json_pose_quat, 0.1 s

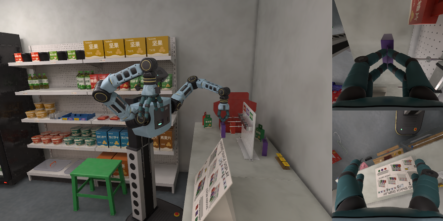R 303 -365 462, 0 0 -100, 0 100 0, 112, tips 19 -66 131, 19 66 131, -19 66 131, -19 -66 131. L 433 377 233, -1 1 -100, 93 37 -1, 0, tips 19 5 130, 19 -7 131, -19 -6 131, -19 6 130. Base. Camera 863 -1096 701, -53 81 -25, 84 54 -4
{"right": {"position": [0.303, -0.365, 0.462], "rotation": [0.001, 0.000, -1.000, 0.000], "gripper": 0.112, "thumb": [0.019, -0.066, 0.131], "index": [0.019, 0.066, 0.131], "middle": [-0.019, 0.066, 0.131], "ring": [-0.019, -0.066, 0.131]}, "left": {"position": [0.433, 0.377, 0.233], "rotation": [0.007, -0.559, -0.829, -0.001], "gripper": 0.000, "thumb": [0.019, 0.005, 0.130], "index": [0.019, -0.007, 0.131], "middle": [-0.019, -0.006, 0.131], "ring": [-0.019, 0.006, 0.130]}, "base": [0.000, 0.000, 0.000]}

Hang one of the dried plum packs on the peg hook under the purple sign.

{"left": {"position": [0.437, 0.375, 0.230], "rotation": [0.001, -0.558, -0.830, -0.001], "thumb": [0.019, -0.010, 0.122], "index": [0.019, 0.017, 0.117], "middle": [-0.019, 0.016, 0.117], "ring": [-0.019, -0.013, 0.118]}}
